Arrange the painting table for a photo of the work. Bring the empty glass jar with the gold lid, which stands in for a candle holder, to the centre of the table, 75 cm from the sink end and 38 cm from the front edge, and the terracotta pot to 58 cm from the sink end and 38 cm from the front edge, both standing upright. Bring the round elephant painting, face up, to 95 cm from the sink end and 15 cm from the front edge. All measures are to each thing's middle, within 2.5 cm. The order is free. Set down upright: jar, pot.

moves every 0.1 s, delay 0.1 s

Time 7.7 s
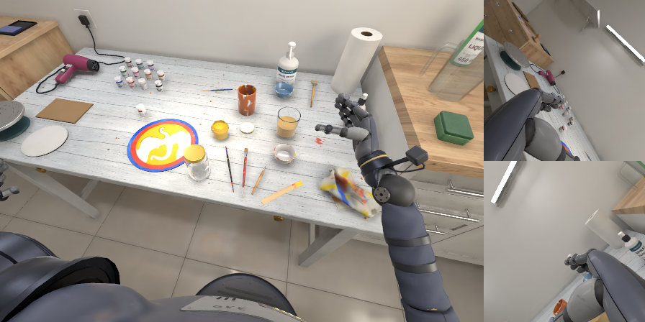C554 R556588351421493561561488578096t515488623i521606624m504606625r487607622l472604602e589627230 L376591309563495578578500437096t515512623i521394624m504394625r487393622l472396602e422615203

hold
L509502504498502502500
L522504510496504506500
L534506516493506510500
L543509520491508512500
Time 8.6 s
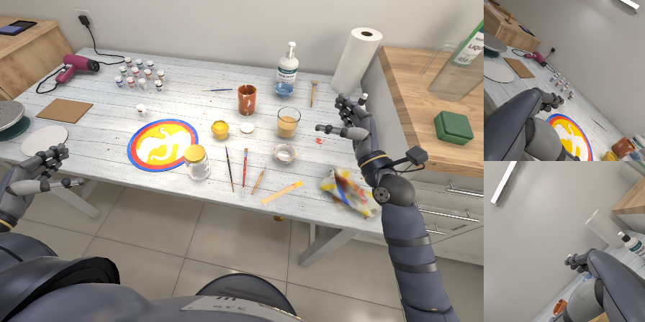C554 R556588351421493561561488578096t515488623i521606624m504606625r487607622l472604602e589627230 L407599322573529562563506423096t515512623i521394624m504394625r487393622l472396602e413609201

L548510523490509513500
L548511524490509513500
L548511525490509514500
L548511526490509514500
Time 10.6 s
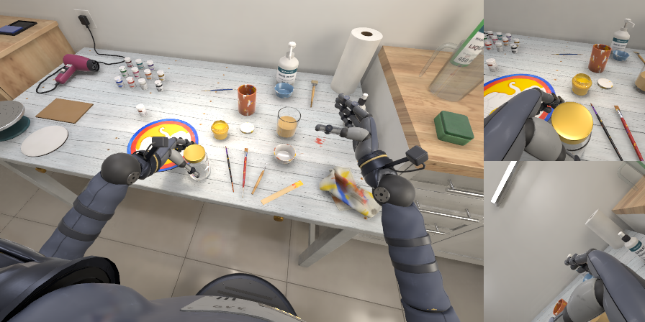C554 R556588351421493561561488578096t515488623i521606624m504606625r487607622l472604602e589627230 L464630346563577513521500402096t515508624i521397625m504396625r488396622l472398603e398619251

L502503500
hold
Lt500495500i500502500m500504500r500504500l500501501
Lt500486501i500510500m500512500r500512500l500507503
Lm500512500r500512500
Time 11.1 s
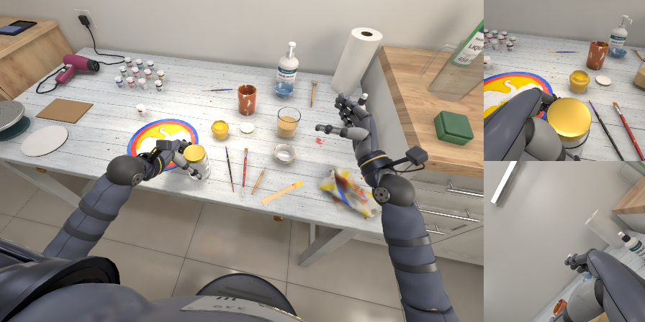C554 R556588351421493561561488578096t515488623i521606624m504606625r487607622l472604602e589627230 L465631346563577513521500402092t515506624i521400626m504399625r488398622l472398604e398619251

Lt500488500m500512500r500512500l500507503
Lt500490500i500507499m500512500r500512500l500507503
Lt500496500i500511500m500505500r500505500l501511503
Lt500500499i500504500m499500500r500503500l501508502
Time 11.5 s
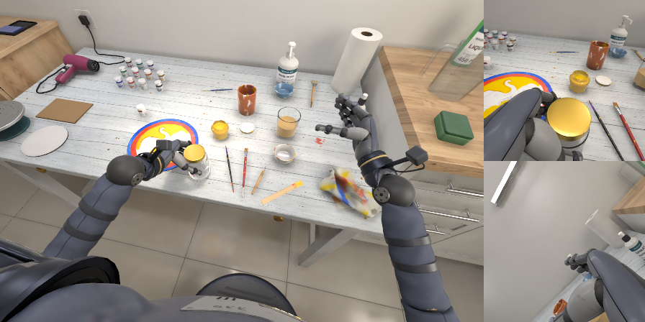C554 R556588351421493561561488578096t515488623i521606624m504606625r487607622l472604602e589627230 L465631346563577513521500402066t515493625i521411625m504413625r488415622l472408608e398619251

Lt500491500m500502500
Lt501480498i500503500m500504499
Lt501474497i500508500m501506499
Lt501477497i500510500m500507499
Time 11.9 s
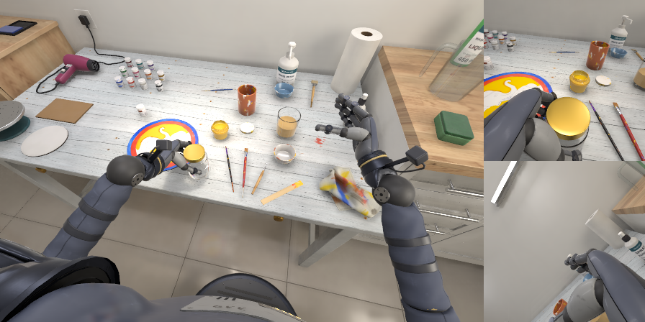C554 R556588351421493561561488578096t515488623i521606624m504606625r487607622l472604602e589627230 L465631346563577513521500402064t515490624i521412625m504412625r488415622l473414609e398619251

Lt501477497i499514500m500512499r500504500l500502500
hold
hold
L500494500
L500487500
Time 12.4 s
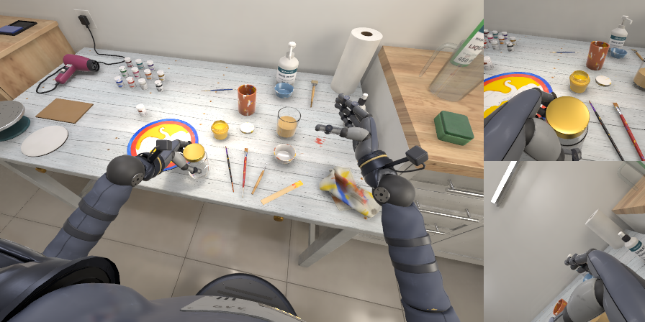C554 R556588351421493561561488578096t515488623i521606624m504606625r487607622l472604602e589627230 L465631346563577513521500402063t515490624i521413626m503413625r487417622l473416609e398619251

L498480504
L497478508
L498485506
hold
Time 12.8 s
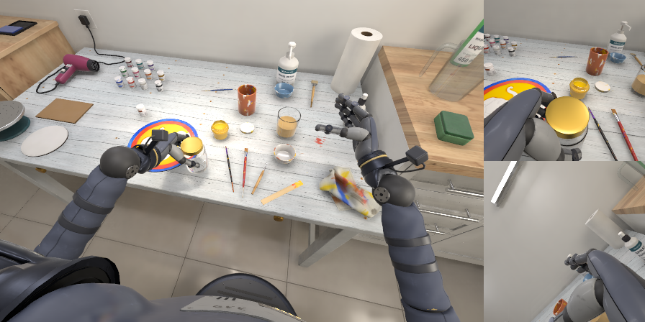C554 R556588351421493561561488578096t515488623i521606624m504606625r487607622l472604602e589627230 L464623348563577513521500402063t516490624i521413626m503413625r487417622l473416609e396618256

L500499500
hold
L499500502
L495499515500497500500
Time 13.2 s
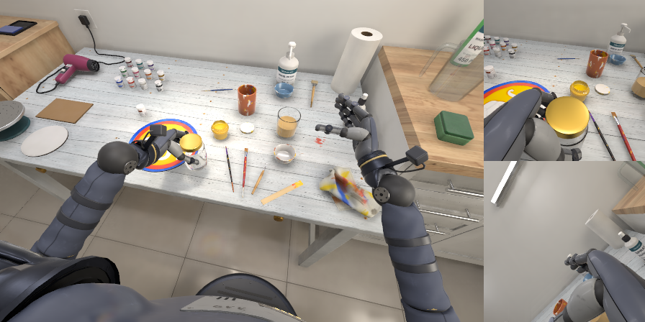C554 R556588351421493561561488578096t515488623i521606624m504606625r487607622l472604602e589627230 L464622349563577513521500402063t516490624i521413626m503413625r487417622l473416609e396618257

L490498529500494500500
L487498540500492500500
L485499545500490500500
L485498547501490500500
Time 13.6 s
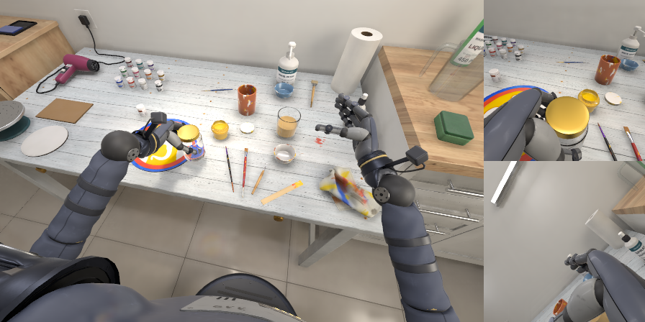C554 R556588351421493561561488578096t515488623i521606624m504606625r487607622l472604602e589627230 L459622363561577519530500405063t516490624i521413626m503413625r487417622l473416609e401619268

L485498547501490500500t500476497
L484498547500489500500
L484498547500489500500
L485498547501489501500
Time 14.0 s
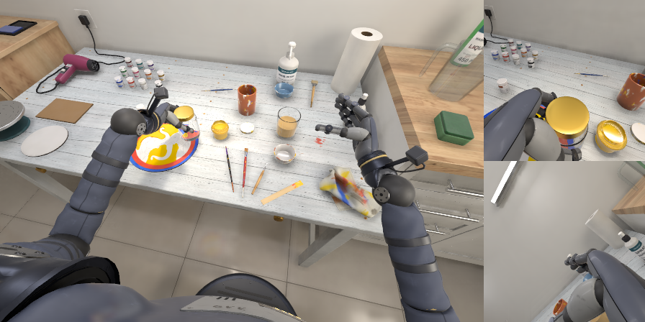C554 R556588351421493561561488578096t515488623i521606624m504606625r487607622l472604602e589627230 L453622384558576528544499410063t515490624i521413626m503413625r487417622l473416609e408618282

L485498547501489501500
L484497547500489500500
L485498547500490500500
L485501546501490501500
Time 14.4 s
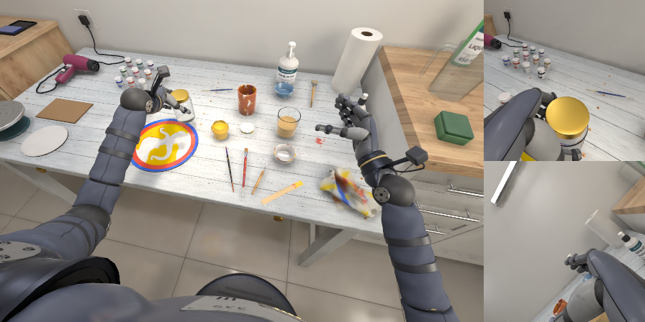C554 R556588351421493561561488578096t515488623i521606624m504606625r487607622l472604602e589627230 L446621406553577537558499418063t515490624i521413626m503413625r487417622l473416609e416613297

L486504544501490501500
L488511536501492500500
L491518526501494500500
L495520514
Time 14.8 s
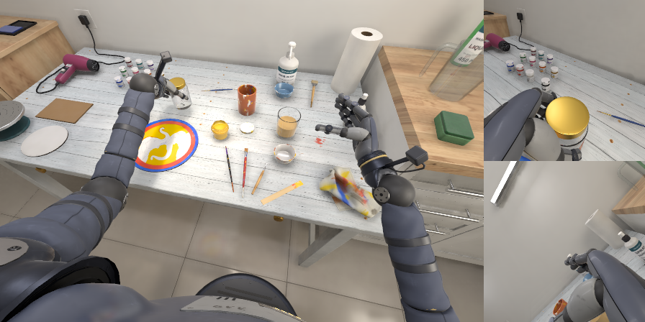C554 R556588351421493561561488578096t515488623i521606624m504606625r487607622l472604602e589627230 L440624422548576543566499425063t515490624i521413626m503413625r487417622l473416609e422608305

L498517505500498501500
L499510501
hold
L500501499
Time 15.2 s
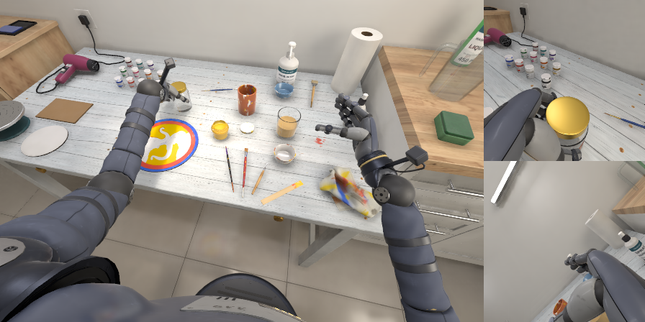C554 R556588351421493561561488578096t515488623i521606624m504606625r487607622l472604602e589627230 L439631426546577544569500428063t515491624i521413626m503413625r487417622l473416609e425608308

hold
Lt499481498i500509500m501508499
Lt500494500i500503500m500503500r500501500
Lt500501500i500499500m500499500r500499500l500499500
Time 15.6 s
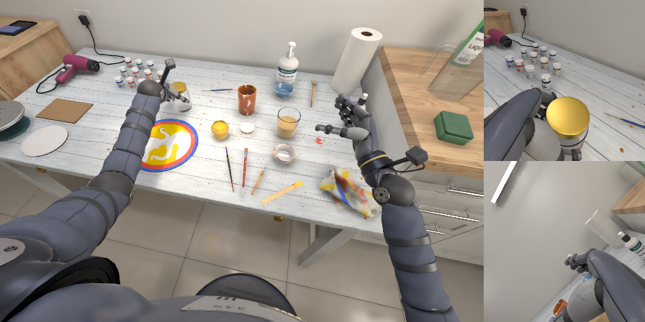C554 R556588351421493561561488578096t515488623i521606624m504606625r487607622l472604602e589627230 L439631426546577544569500428063t515491624i521413626m504413625r487417622l473416609e425608307

Lt500502500i500498500m500498500r500498500l500497500
Lt500503500i500496500m500497500r500496500l500497500
Lt500504500i499496500m500496500r500495500l500496500
Lt500512500i500489500m500490500r500487500l500491497
Lt500510500i500493500m500493500
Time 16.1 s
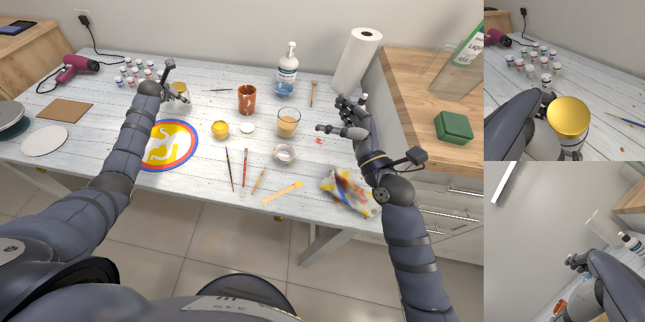C554 R556588351421493561561488578096t515488623i521606624m504606625r487607622l472604602e589627230 L439631426546577544569500428072t515495625i521408626m503409625r487412622l473411609e425608307

Lt500506500i500497500l500492497
Ll500497499
hold
Lm501500500l500499500
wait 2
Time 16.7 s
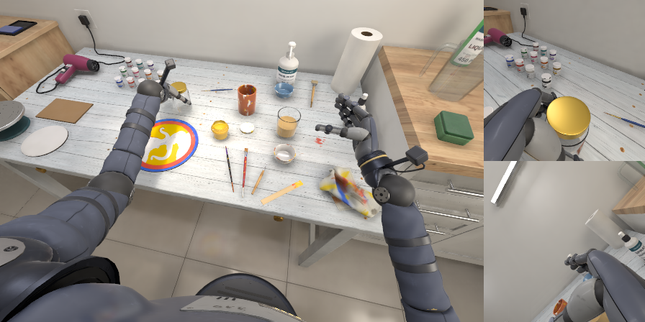C554 R556588351421493561561488578096t515488623i521606624m504606625r487607622l472604602e589627230 L439631426546577544569500428086t515504625i521403626m504403626r487402622l472402606e425608307

L496486496t500509498i500491498m500491499r500491500l500493496
L491471491m500491499e485497497
L488461487m500493500
L491457486500501499500l499496498
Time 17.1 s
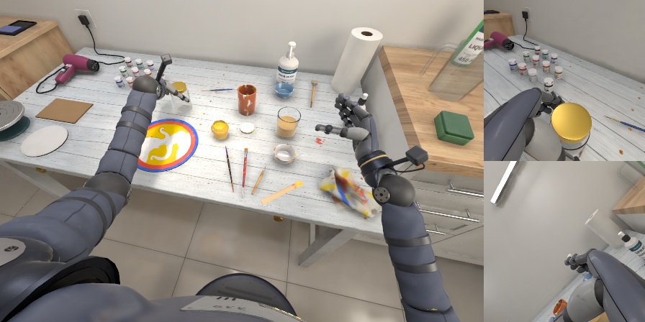C554 R556588351421493561561488578096t515488623i521606624m504606625r487607622l472604602e589627230 L436623424546577544569500428096t515511623i521395624m504395625r487394622l473399604e420607306

L509461488500503499500
L529471491501505499500
L544486495501506499500
L551498498501507499500
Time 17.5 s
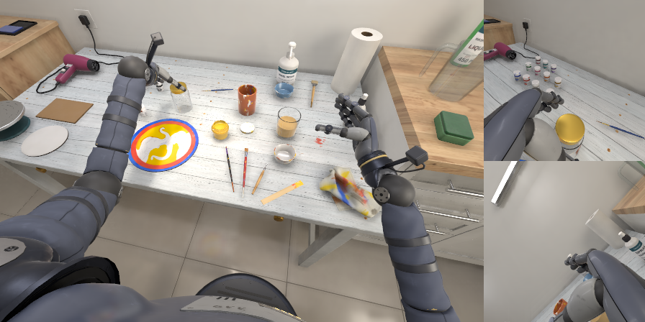C554 R556588351421493561561488578096t515488623i521606624m504606625r487607622l472604602e589627230 L443608419549576543566500425096t515513623i521394624m504394625r487394622l472396602e422606307

L553502500501507498500
L552502500501507498500e521501506
L552503500501507499500e521500506
L552504500501506499500e524500506
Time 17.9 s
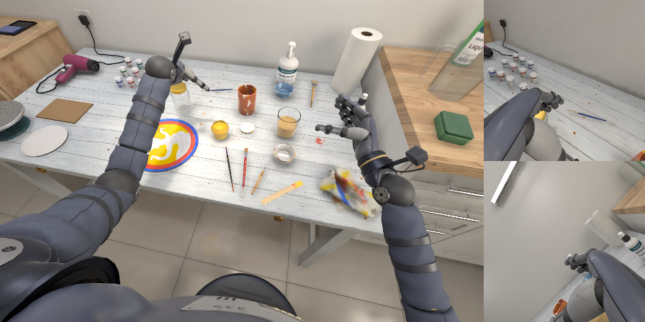C554 R556588351421493561561488578096t515488623i521606624m504606625r487607622l472604602e589627230 L467609418555574538557500418096t515513623i521394624m504394625r487394622l472396602e432607310

L552503500501506498500
L550502499501506498500
L544502499501506499500e518496505
L535501500501505499500e507492507
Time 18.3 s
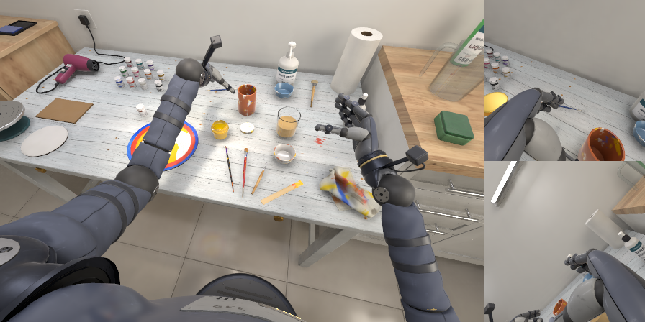C554 R556588351421493561561488578096t515488623i521606624m504606625r487607622l472604602e589627230 L490610418560572534549500413096t515513623i521394624m504394625r487394622l472396602e442606312

L519501500e501494505
hold
L500500499
hold
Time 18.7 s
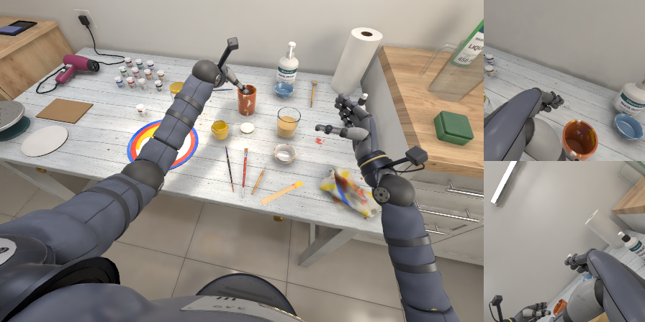C554 R556588351421493561561488578096t515488623i521606624m504606625r487607622l472604602e589627230 L497610418562572533547500412096t515513623i521394624m504394625r487394622l472396602e442605313

hold
hold
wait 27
L506513503
L512525507e505499501
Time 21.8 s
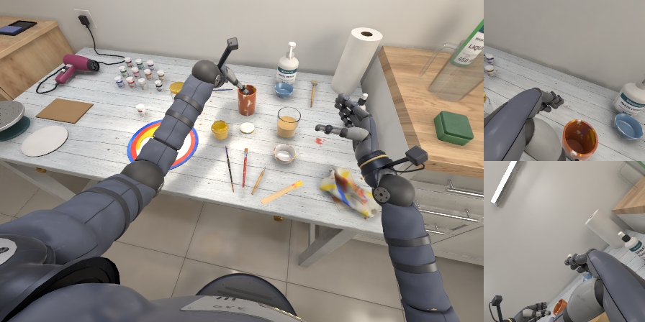C554 R556588351421493561561488578096t515488623i521606624m504606625r487607622l472604602e589627230 L497611418562572533547500412096t515513623i521394624m504394625r487394622l472396602e443605313

L514530508e503497503
L512528508500500500500t500497501i500502501m500503500r500503500l500502501e507497503
L511524506
L509517504m500502500
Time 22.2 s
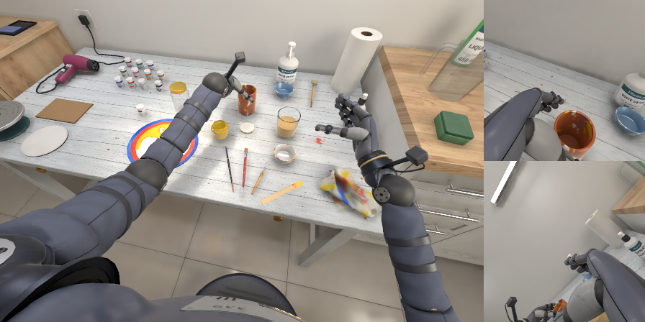C554 R556588351421493561561488578096t515488623i521606624m504606625r487607622l472604602e589627230 L503624421562572532546500411096t515511623i521395624m504395625r487395622l472397603e446604314

L505510502
hold
hold
Lt500493501i500503501m500504500r500503500l500501501
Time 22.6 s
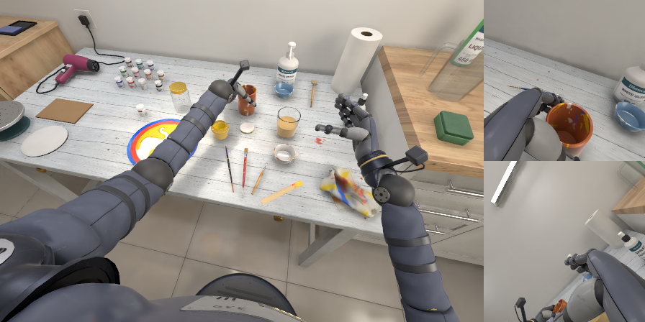C554 R556588351421493561561488578096t515488623i521606624m504606625r487607622l472604602e589627230 L505627422562572532546500411096t515510624i521396625m504397625r487397622l472398603e448604314

Lt500485501i500511501m500512500r500511500l500507504
Li500511500r500511500
Lt500489500i500509499m500512500r500511500l501508504
Lt500498500i500508499m500512500r500511500l501509503
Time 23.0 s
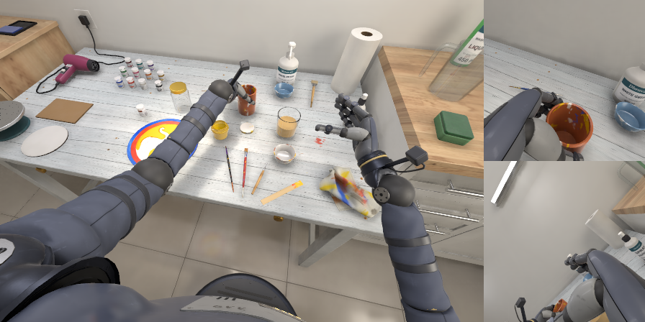C554 R556588351421493561561488578096t515488623i521606624m504606625r487607622l472604602e589627230 L505627422562572532546500411073t515496625i521408625m504409625r487408622l472405607e448604314

Lt500499500i500499500m500502500r500505500
Lt500492500i500501501
Lt501481499i500504500m500499499
Lt501474497i500511500m500504499
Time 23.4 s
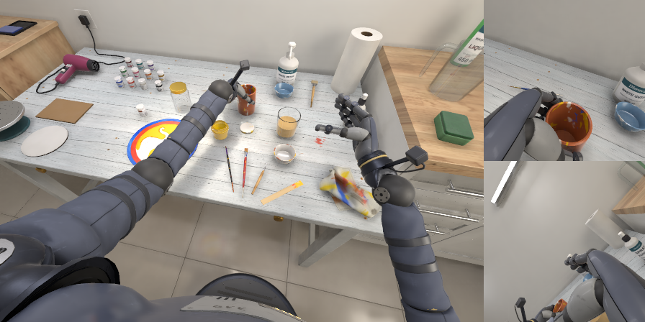C554 R556588351421493561561488578096t515488623i521606624m504606625r487607622l472604602e589627230 L505627422562572532546500411067t515492625i521410626m504410625r487413622l474415610e448604314

Lt501479498i500511500m500507499l499496499
Lt501478497i500515500m500512499r500504500l499499499
Ll499500499
Ll499501499
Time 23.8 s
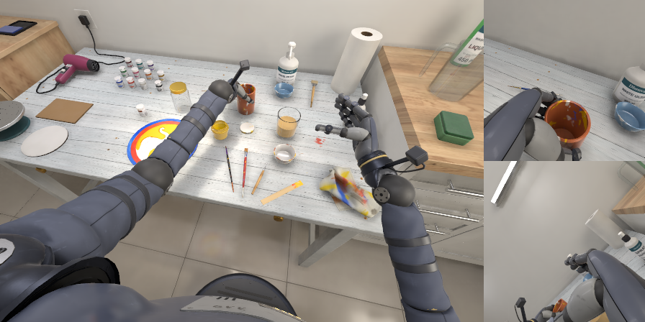C554 R556588351421493561561488578096t515488623i521606624m504606625r487607622l472604602e589627230 L505628422562572532546500411065t515490624i521411626m504411625r487414622l473416611e448604314

Ll499499499
hold
L500498499
L500493500
L499486500
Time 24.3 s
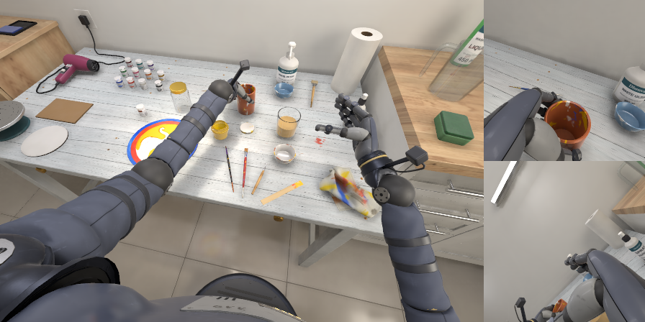C554 R556588351421493561561488578096t515488623i521606624m504606625r487607622l472604602e589627230 L505627422562572532546500411065t515491624i521412626m504411625r487415622l473419611e448604314

L495479499
L492478498
L493485498
hold
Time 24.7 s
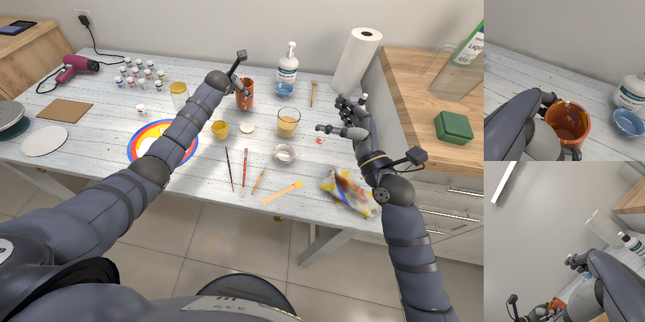C554 R556588351421493561561488578096t515488623i521606624m504606625r487607622l472604602e589627230 L502619422562572532547500412065t515491624i521412626m504411625r487415622l473419611e445603315

hold
hold
L486498497500503500500
L471497494500506500500
L460499493500507500500
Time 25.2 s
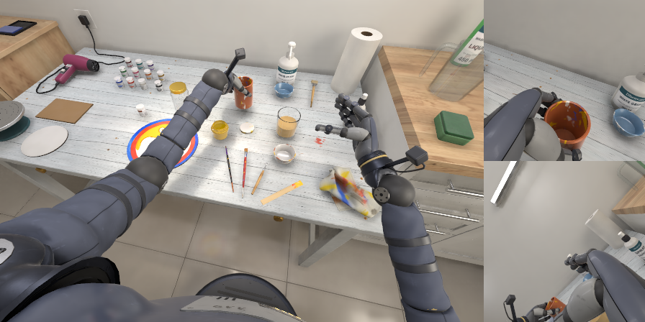C554 R555588351421493561561488578096t515488623i521606624m504606625r487607622l472604602e588627230 L498619421562572530544500410065t515491624i521412626m504411625r487415622l473419611e439604314

L459502492500507500500e461502492
L466511493500506500500
L477517495500505500500
L487518498
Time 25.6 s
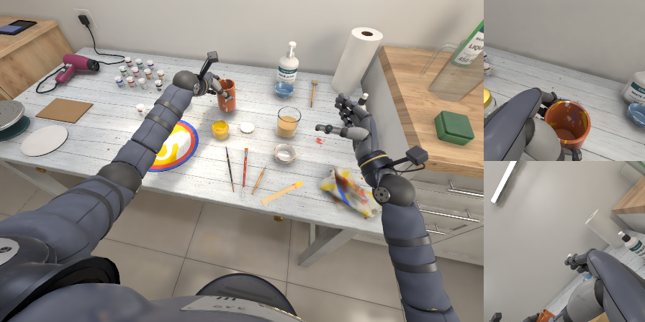C554 R556588351421493561561488578096t515488623i521606624m504606625r487607622l472604602e589627230 L483622417565572524535500406065t515491624i521412626m504411625r487415622l473419611e427605310

L495515499
L499509499
hold
hold
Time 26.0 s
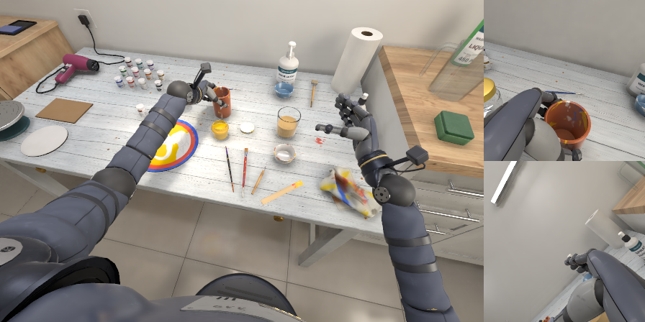C554 R556588351421493561561488578096t515488623i521606624m504606625r487607622l472604602e589627230 L480627417565572523534500406065t515491624i521412626m504411625r487415622l473418611e426606309

Lt500488499i499506500m500505500l499496499
Lt499500500i499500500m500501500r500500501l500500501
Lt500501500i500498500m500498500r500498500l500499500
Lt500502500i500497500m500497500r500497500l500498499
Lt500503500i500496500m500496500r500496499l500497499
